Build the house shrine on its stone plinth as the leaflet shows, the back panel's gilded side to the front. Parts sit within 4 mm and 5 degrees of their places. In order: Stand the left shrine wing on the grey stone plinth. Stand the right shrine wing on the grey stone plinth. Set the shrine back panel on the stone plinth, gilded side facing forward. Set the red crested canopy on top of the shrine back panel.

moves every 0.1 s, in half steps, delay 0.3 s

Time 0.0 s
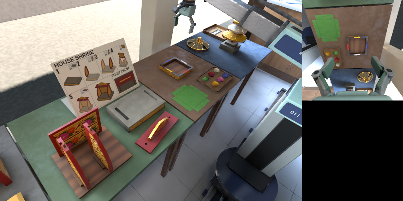C545 R554608499500600500429500571096e573556483

hold
B504500500
B515500500
B530500500
B544500500
B555500500
B561500500
B563501500
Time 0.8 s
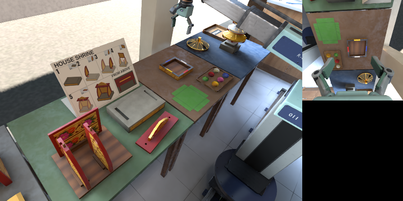C545 R549608493500600500429500571096e569556479

B560501500
B553500500
B543500500
B530500500
B515500500
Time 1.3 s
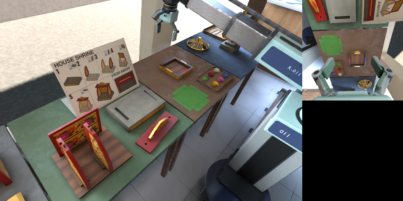C545 R527608471500600500429500571096e547556457

hold
hold
hold
hold
hold
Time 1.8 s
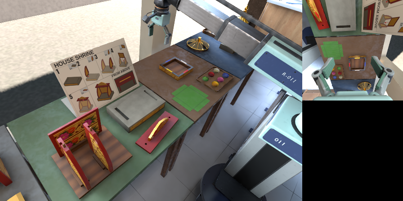C545 R519608464500600500429500571096e538556447

R492502485500506500500
R483506466500512500500
R466510436500522500500
R454514412500530500500
R443518393500538500500
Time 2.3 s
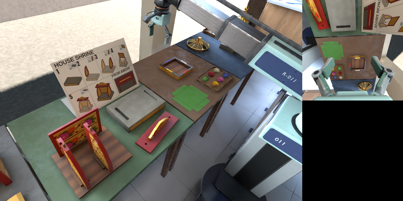C545 R519608463500600500431500572096e538556447

R437520383500540500500
R436520378500542500500
R434520378500542500500
R434520378500544500500
R434520378499544502500
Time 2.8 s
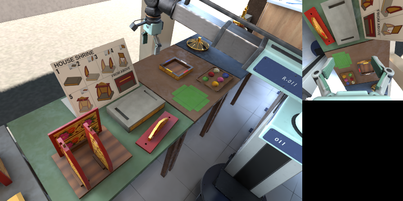C545 R508612443500600500449500586096e530559431

R436520378499544502500
R436518378498542501500
R434518378498542499500
R434518378498542499500
R434520378500544500500
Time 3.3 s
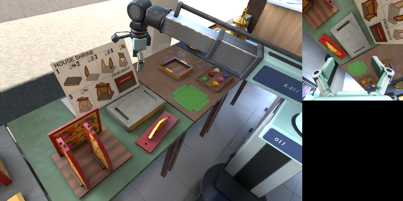C545 R494616417500600501479499598096e518563409

R436520378499544502500
R436520378499544502500
R436520378499544502500
R434520378498542499500
R434520378498542499500
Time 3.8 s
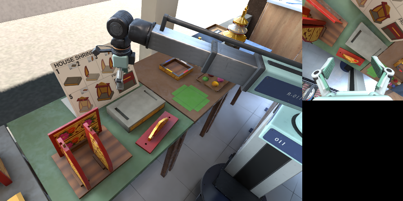C545 R480620391500600501510499599096e506566387

R434520378498542499500
R435520376500544500500
R435520376499544502500
R436520378499544502500
R441518386499540502500
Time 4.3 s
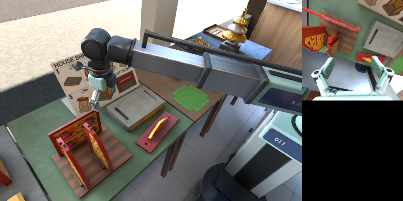C545 R467624365500600500541500591096e493570365

R446516398500536500500
R456512419500528500500
R470510444498520499500
R483506470
hold
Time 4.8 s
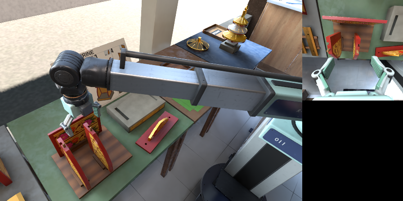C545 R454628341500600501566499575096e480573343

R499500498
hold
hold
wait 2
R501500502
hold
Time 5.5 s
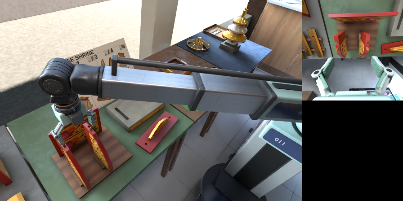C545 R451629336500600500570500571096e476574337

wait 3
R511500511500502500460
R522502525500502500460
R537508539500502500460
R541520545500500500465
R537542539
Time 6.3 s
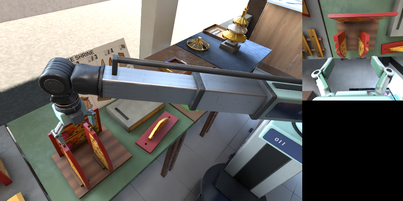C545 R451629336500600500571500571095e476574337

R525562528
R512580516
R505588505
R502576501
R500556500
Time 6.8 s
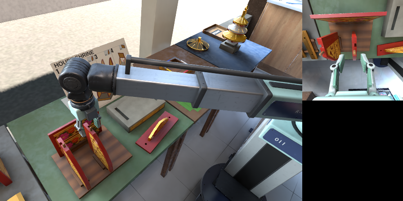C545 R459635344500600500571500570045e484579344

R500530500
hold
hold
R500500500500500500460
R500500500500500500460
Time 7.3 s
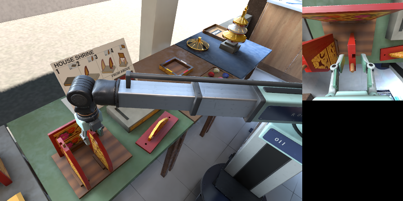C545 R459649345500600500571500570045e484592345

R500500500500500500460
R500500500500500500460
hold
hold
hold
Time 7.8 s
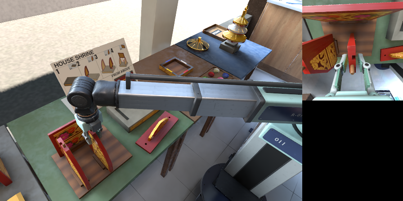C545 R459649345500600500571500570018e484592345

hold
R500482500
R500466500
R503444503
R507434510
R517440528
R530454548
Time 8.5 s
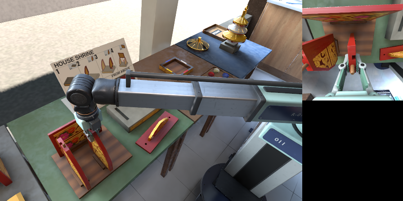C545 R459646345500600500571500570013e484590345

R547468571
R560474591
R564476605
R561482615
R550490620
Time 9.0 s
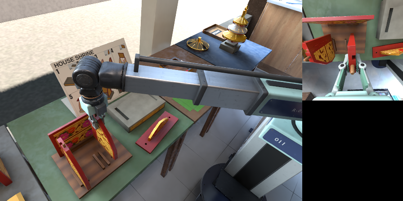C545 R465636354500600500571500571013e489581351

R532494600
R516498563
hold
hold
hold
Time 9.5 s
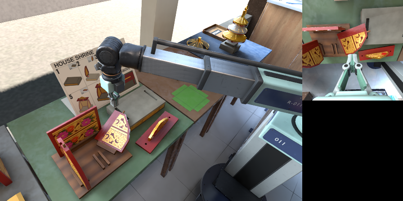C545 R476633377500600499571501570000e500578371

R502504499504496501534
R505508495508490500500
R512514493516480500500
R517518490525474501500
R520524489531468500500
R522526488534466499500
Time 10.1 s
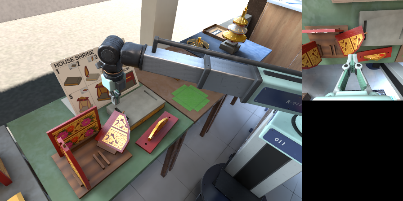C545 R476633378500600501569499572000e501578373

R522526488535464500500
R520526487535464500500
R520524487535464501500
R520526487533464501500
R522526488533464501500
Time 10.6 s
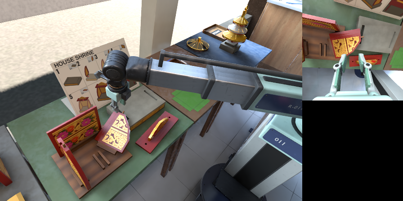C545 R480638376498598522552483584034e506584361

R522524488534464499500
R522524488535464500500
R520524487535464500500
R521524485535464501500
R521524485533464501500
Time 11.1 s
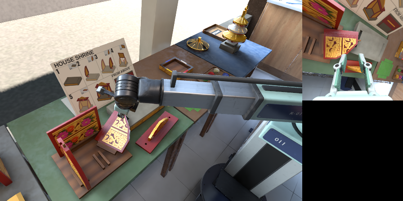C545 R485644373488589544529461587034e516592348

R521524485533464501500
R520524487534464499500
R521526485534464499500
R521524485535464501500
R521526485535464501500
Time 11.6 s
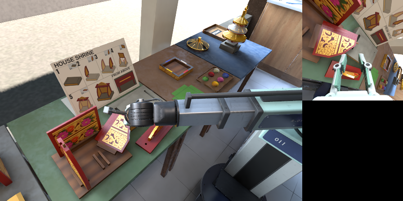C545 R489649370474576560507440580034e529603338

R519524485533464501500
R519524485534464499500
R519524485534464499500
R521524483534464499500
R521524485533464501500
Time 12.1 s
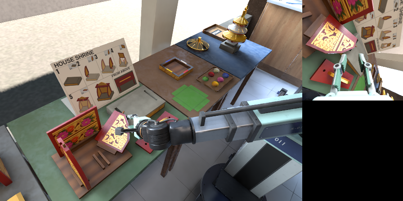C545 R493654367457559568488422561034e542615331

R521526485533464501500
R518528486533464501500
R514532487531466500500
R508538492529468500500
R501546498527472499500
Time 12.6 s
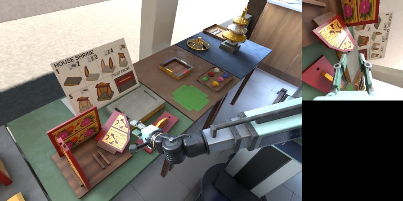C545 R498659364439543567475410535034e556627329

R495552503525474501500
R493556504523476500500
R492554506521478500500
R495546505517482499500
R495536505513486499500
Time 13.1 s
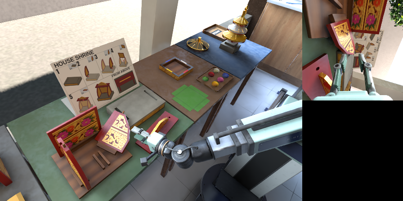C545 R499667363425529559471405508034e564640332

R497522503
hold
hold
hold
hold
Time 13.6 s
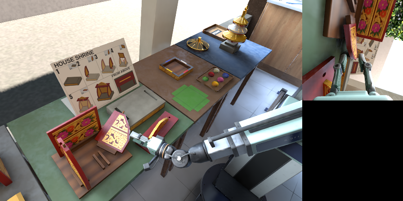C545 R498677364418522552470405493034e566651336

hold
hold
R499500498
hold
hold
R500500500
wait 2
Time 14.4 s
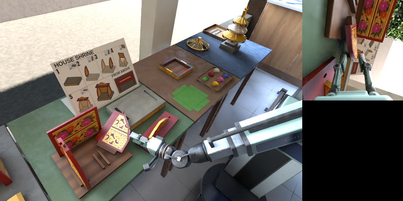C545 R497677363417522552470405493034e565651336

R487504509
R472508519
R457512527
R449514534
R447512535
R447510533
R455508529
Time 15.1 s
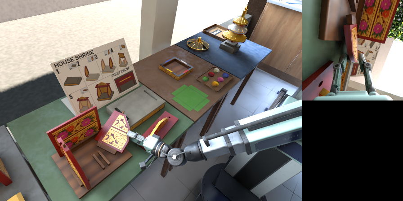C545 R493678366417522552470405493034e562652338

R462506523
R477504514
hold
R498496501
R498490499500498500466
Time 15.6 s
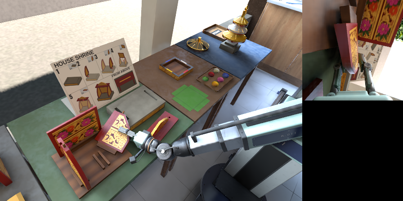C545 R483680373417522552470405493034e552655343

R499486498
R499484498
R497484497
R499488498
R499494498
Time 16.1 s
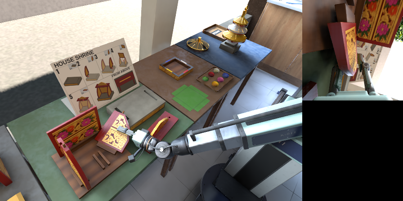C545 R482679373417522551470405493019e551654344

R501492498498502499500
R503482497
R507472496
R512466495
R512466495
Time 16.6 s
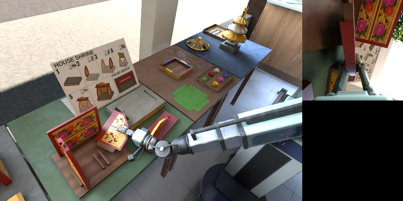C545 R482676372417522551470405493013e551652343

hold
hold
R500496500
R500498500
hold
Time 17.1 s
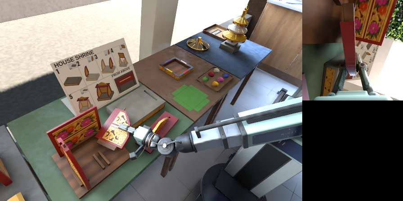C545 R483671372417522552470405493013e553646343

hold
R504492501504500499500
R507486504512502495500
R512474510521502491500
R515464513530504488500
R518456517536504483500
R520452518540506482500
R522452519543506481500
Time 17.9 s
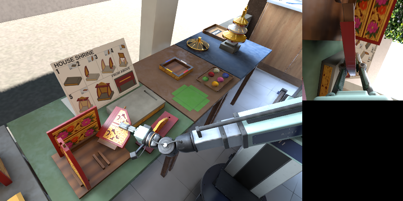C545 R484668372418521553468406488013e553645342

R519454520543506481500
R515458521543504481500
R508464525543504481500
R500470529543504481500
R496474530543506481500
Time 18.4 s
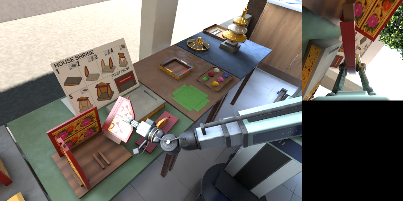C545 R488659376423515561455418464013e555640342

R493476531543506481500
R491478533543506481500
R491478533543506481500
R491478533543504481500
R491478531543504481500
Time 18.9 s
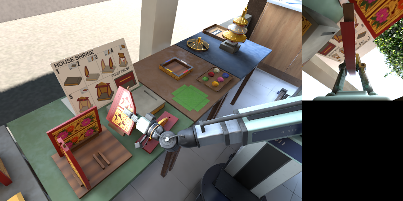C545 R489653382426506567443441443013e553639344

R493478531543504481500
R491480531542506483500
R492482529540506484500
R489496526535504485500
R487512523531504486500
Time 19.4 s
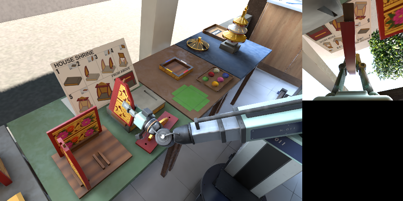C545 R487648389429495570434470431013e550640348

R488522520524502488500
R488524513517502492500
hold
R497506503504500499500
hold
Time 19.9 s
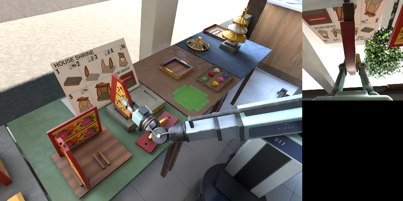C545 R484648394430485570430496429013e547645353

hold
hold
R500504500500502500500
R499506502499504498500
R500508500
